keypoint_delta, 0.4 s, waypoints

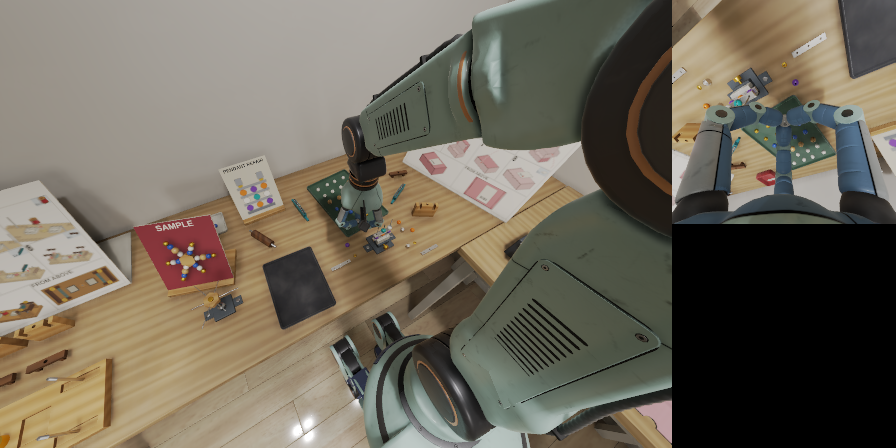R 57 476 335, 1 100 0, -86 1 52, 7, tips 0 -11 131, 11 6 131, -10 5 131. Base. Head -28 55. Camera 605, 0 82 57, 100 0 0

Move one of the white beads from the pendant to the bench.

R449545494494500503505500496t500510493i484492487m516493488
